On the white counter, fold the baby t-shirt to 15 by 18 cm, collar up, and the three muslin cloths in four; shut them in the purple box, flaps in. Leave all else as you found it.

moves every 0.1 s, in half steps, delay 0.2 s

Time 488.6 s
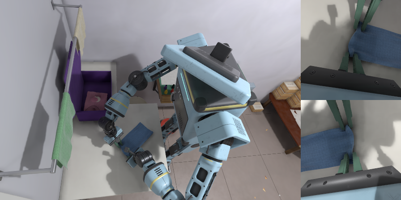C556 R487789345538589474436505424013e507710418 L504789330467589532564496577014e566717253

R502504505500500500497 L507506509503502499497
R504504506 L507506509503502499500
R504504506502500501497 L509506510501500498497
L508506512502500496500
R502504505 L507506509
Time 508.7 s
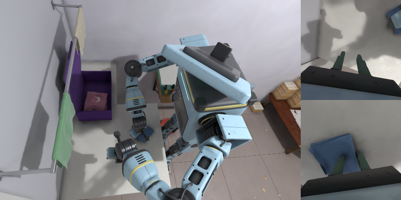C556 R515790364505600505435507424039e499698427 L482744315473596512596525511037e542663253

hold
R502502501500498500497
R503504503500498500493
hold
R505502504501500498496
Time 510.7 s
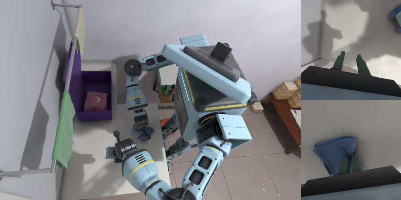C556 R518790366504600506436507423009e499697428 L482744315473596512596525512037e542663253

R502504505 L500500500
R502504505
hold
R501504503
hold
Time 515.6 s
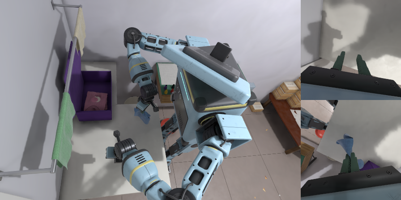C556 R516745389494600500443497418003e495665457 L482744315473596512596525512037e542664253

R465462541507484505500
R462466542507484505500
R460470542507484505500e519470543
R458474543507484505500e520472544
R455478548506484507500
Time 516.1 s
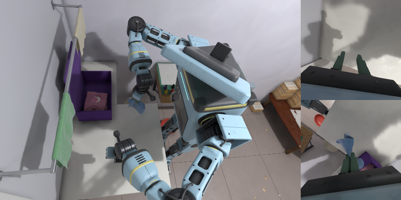C556 R507735400489599505457499410003e499656469 L482744315473596512596525512037e542664253

R452480551506484507500
R448480554503482508500
R445480557502480510500
R444482559502480510500
R441484557503480512500
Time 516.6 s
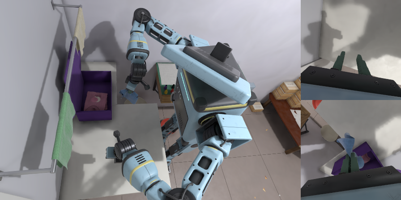C556 R493730414481598506472500404003e506653484 L482744315473596512596525512037e542663253

R438486558502480512500e537500551
R439490556502480510500
R438492554502482510500
R437496549501484509500
R434500546501484509500
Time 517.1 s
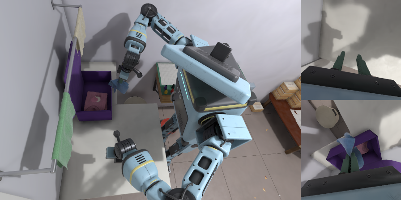C556 R477726429472596503490500400003e516654498 L482744315473596512596525512037e542664253

R432504542501484507500
R428506541499486506500
R426508540499486506500e504508506
R427512538501486507500
R431514533501488507500
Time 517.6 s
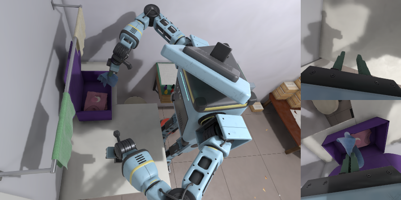C556 R458727440466594498504500400003e519658503 L482744315473596512596525512037e542664253

R441516527500492504500
R452516521499494502500
R463520515500496500500
R468524513
R474528510502498496500
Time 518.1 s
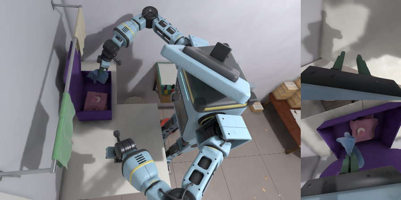C556 R443732447464593496512500401003e517661501 L482744315473596512596525512037e542664252

R475534509501498494500
R477540508501500492500
R480544507502500490500
R484548506501500487500
R487552505502500486500e475520467
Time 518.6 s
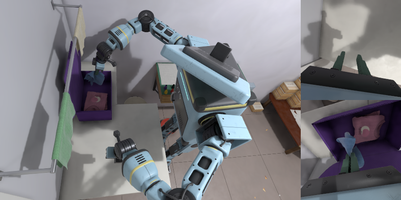C556 R437742449470595496513500401003e512665496 L482744315473596512596525512037e542664253

R491556505503502484500e473522462
R495552502503502484500
R497536501
hold
R500500500500500500500
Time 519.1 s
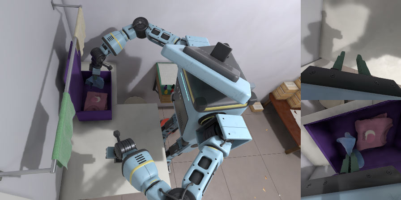C556 R434755450483599498512500401003e505671487 L482744315473596512596525512037e542664253

R502500501
hold
hold
hold
hold
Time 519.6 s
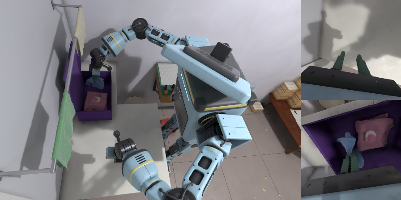C556 R435755450483599498512500401003e505672487 L482744315473596512596525512037e542663253

hold
hold
hold
hold
hold
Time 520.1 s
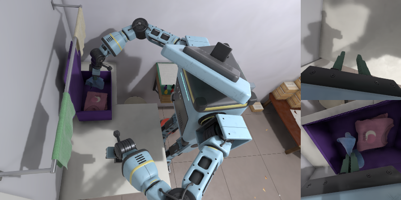C556 R435755450483599498512500401003e505672487 L482744315473596512596525512037e542663253

R501506492503500499500
R501512483505500498500
R503514477505500498500
R502514479503502497500
R502514481503502497500
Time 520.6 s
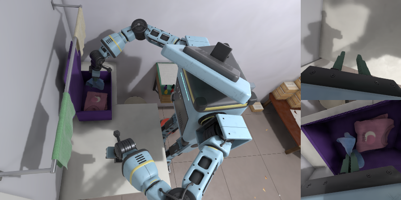C556 R435757447484599501512503401003e504672484 L482744315473596512596525512037e542663253

R502516479505500498500
R502516481505500498500
R502516481505500498500
R503516482505500498500
R503516482505500498500
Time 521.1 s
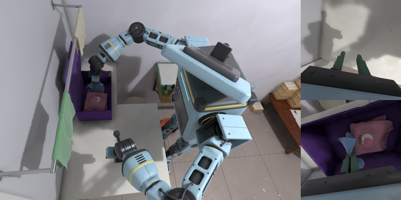C556 R435761442486599505511506401003e501674478 L482744315473596512596525512037e542663253

R502516481505502498500
R502516481504502500500
R502516481504500500500
R502516481505500498500
R501516483505500498500
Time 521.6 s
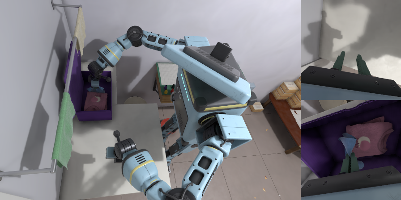C556 R436765437488599510510511401003e498677472 L482744315473596512596525512037e542663253

R503516484505500498500
R503514484505500498500
R503514482
R501514483504500500500
R501514483505500498500
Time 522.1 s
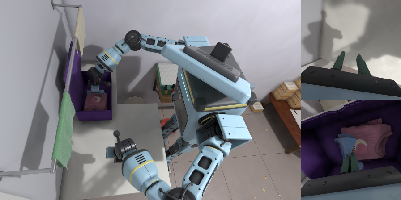C556 R437770432490598514510515402003e497679466 L482744315473596512596525512037e542663253

R503512484505500498500
R503512484505500498500
R502512486505500498500
R503512484505500498500
R502510486504502500500
